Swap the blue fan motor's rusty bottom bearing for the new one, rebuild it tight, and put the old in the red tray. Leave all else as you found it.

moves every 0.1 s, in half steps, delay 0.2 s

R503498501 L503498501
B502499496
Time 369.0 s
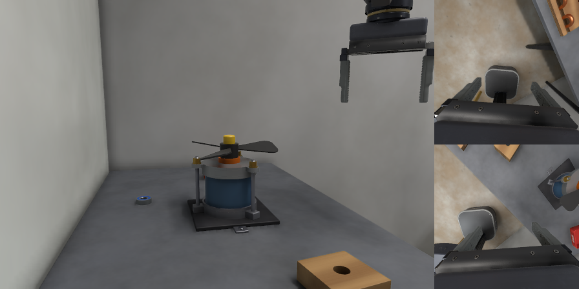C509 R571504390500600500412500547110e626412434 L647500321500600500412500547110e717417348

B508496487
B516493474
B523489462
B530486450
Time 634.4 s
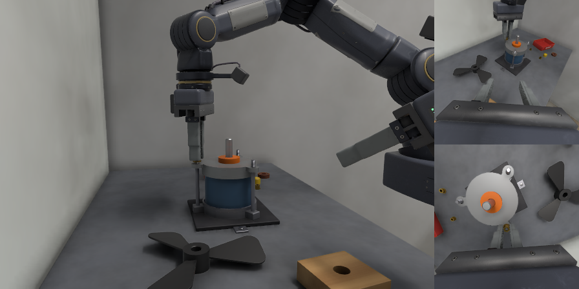C509 R489530401500600500473500404013e547444447 L544521357435553555565500576056e627441283

R502498499500598500500
R502498499500610500500
R502498499500610500500
R502498499500612500500e503492483
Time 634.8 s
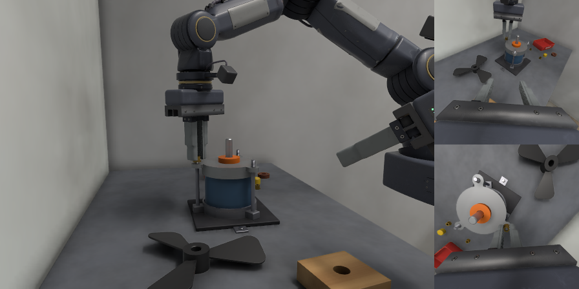C509 R489530401500600500419500442012e548441443 L544521357435553555565500576056e627441283

R502498499500612500500
R502498499500608500500
R502498499500608500500
R502498499500612500500
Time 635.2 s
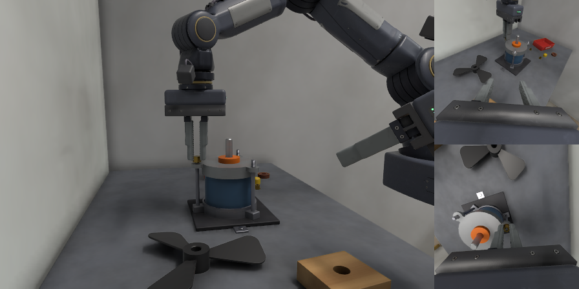C509 R489530401500600500402500521012e550439439 L544521357435553555565500576056e627441283

R502498499500610500500
R502498499500610500500
R500498500500612500500
R500498500500610500500
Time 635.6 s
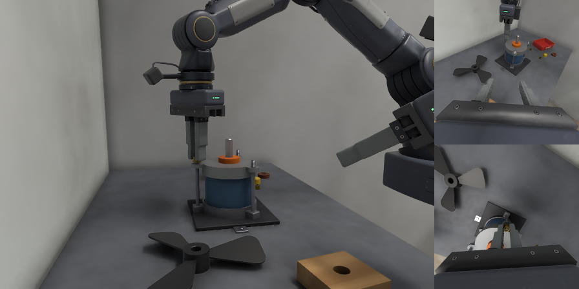C509 R489530401500600500451500587012e551436434 L544521357435553555565500576056e627441283

R501498502500610500500
R501498502500608500500
R501498502500610500500
R501498502500610500500
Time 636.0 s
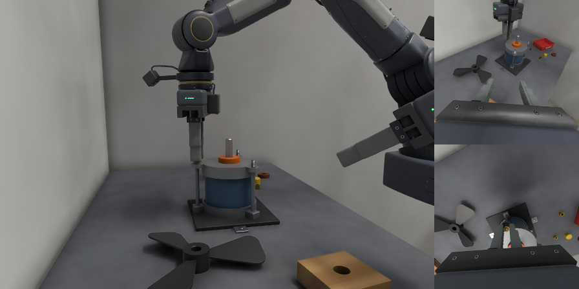C509 R489530400500600501531499595012e553435428 L544521357435553555565500576056e627441283

R501498502501612502500
R501498502501612502500
R503498501501610502500
R503498501501610502500e505500476
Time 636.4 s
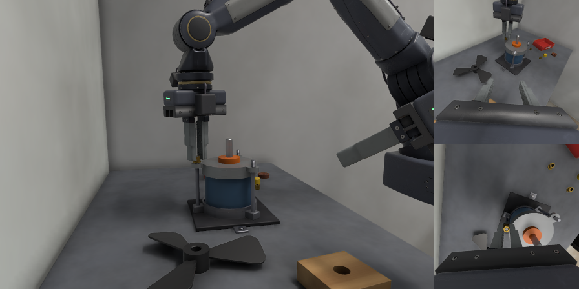C509 R489530400501600500592499540012e555434421 L544521357435553555565500576056e627441283

R503498501501608502500
R503498501501610502500
R503498501501602502500
R503498501501564502500
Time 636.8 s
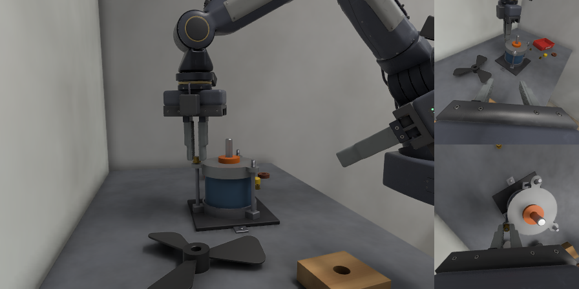C509 R489530400501600500591499459012e556434416 L544521357435553555565500576056e627441283

hold
hold
hold
R503498501500496500510
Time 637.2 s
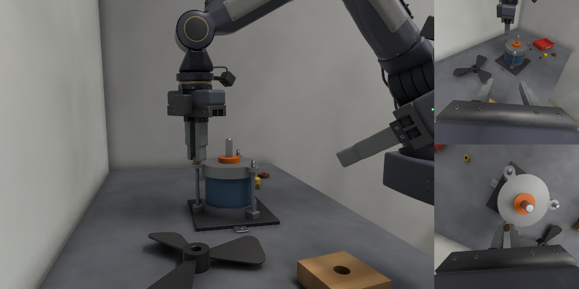C509 R489530400500600500576500435012e557434414 L544521357435553555565500576056e627441283

R503498501500492500508
R503498501500474500500
R503498501500454500500
R501498502500426500500
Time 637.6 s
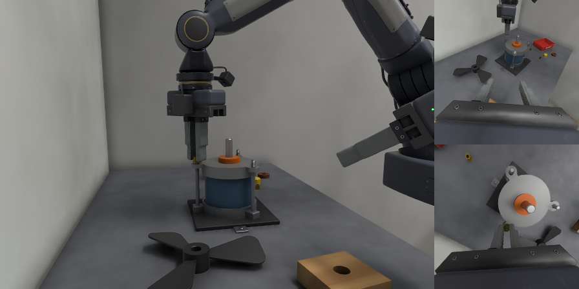C509 R489530400500600500582499443017e557434414 L544521357435553555565500576056e627441283

R501500502500402500500
R500498500500390500500
R500498500501390502500
R503498501501390502500
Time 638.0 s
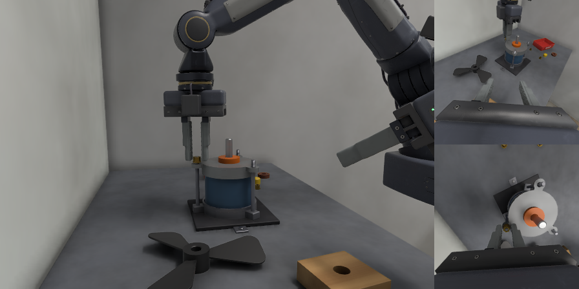C509 R489531401501600500600499506020e555434420 L544521357435553555565500576056e627441283

R503498501500390500500
R503498501499390498500
R501498502500390500500
R500498500500392500500
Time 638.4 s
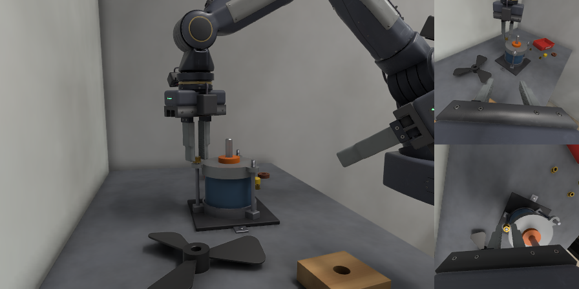C509 R489530401500600500562499579020e554434426 L544521357435553555565500576056e627441283

R502500499500390500500
R503500501500390500500
R503498501500390500500
R503498501500392500500
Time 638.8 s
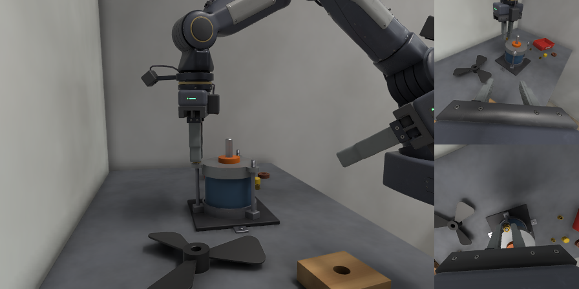C509 R489531401500600500483500599020e552436431 L544521357435553555565500576056e627441283

R503498501500390500500
R502498499500390500500
R502498499500390500500
R502500499500390500500
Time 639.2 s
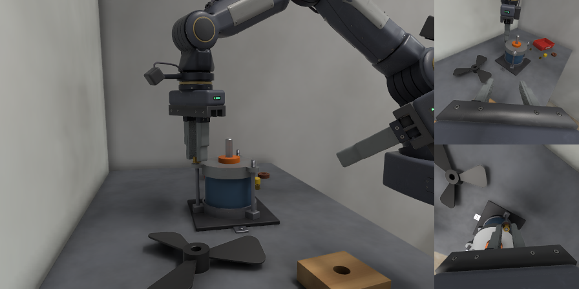C509 R489530401500600500416500554020e550437436 L544521357435553555565500576056e627441283

R503500501500392500500e488518527
R503498501500392500500
R503498501500390500500
R502498499500390500500
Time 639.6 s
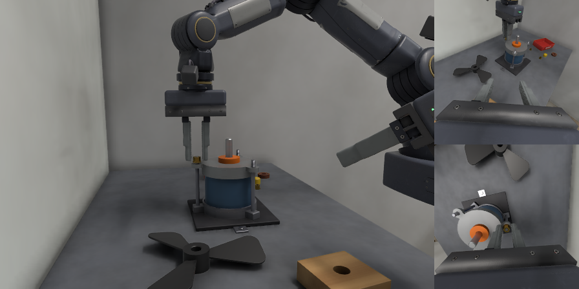C509 R489530401500600500404500474020e548440442 L544521357435553555565500576056e627441283

R500498500500390500500
R503498501500392500500
R503500501498400501500
R502500499498436501500
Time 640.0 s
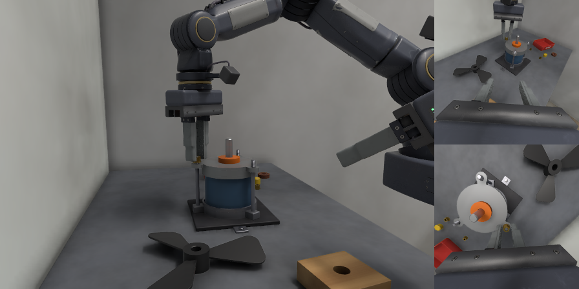C509 R489530401500600500454500411020e547443446 L544521357435553555565500576056e627441283

R503498501500478500500
hold
hold
R502498499500504500480
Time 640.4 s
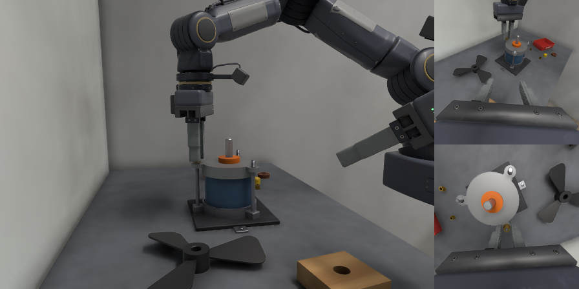C509 R489530401500600500482500402020e546444447 L544521357435553555565500576056e627441283

R502498499500508500500
R502500499500526500500
R503498501500546500500
R502498499500574500500
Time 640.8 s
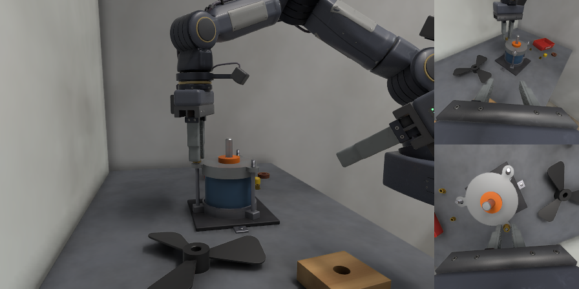C509 R489531401500600500472500404014e546444447 L544521357435553555565500576056e627441283

R502498499500598500500
R502498499500610500500
R503498501500612500500
R503498501500610500500
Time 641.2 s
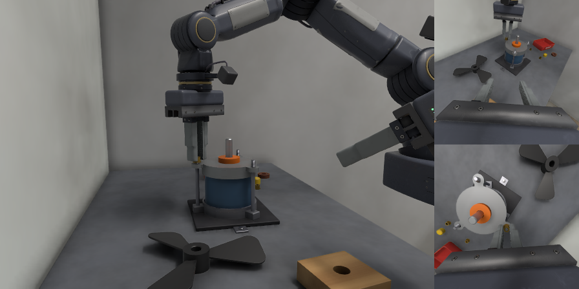C509 R489531401500600499418500443013e548441443 L544521357435553555565500576056e627441283

R503498501500610500500
R502498499500610500500e503494481
R502498499500608500500
R502498499500610500500
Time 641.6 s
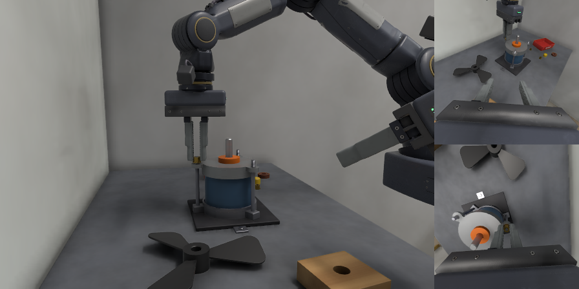C509 R489531401500600500402500522013e549439439 L544521357435553555565500576056e627441283

R503498501500610500500
R503498501500608500500
R501498502500610500500
R503498501500608500500
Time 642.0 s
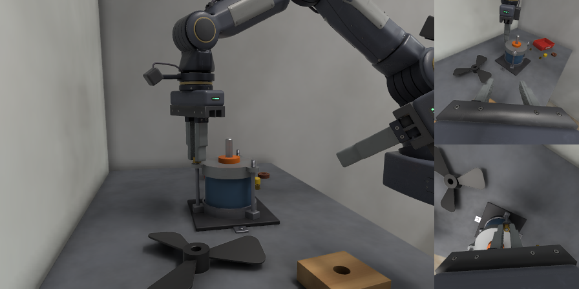C509 R489531401500600500451500587013e551436434 L544521357435553555565500576056e627441283

R503498501500610500500
R503498501500612500500
R503498501500610500500
R503498501500610500500
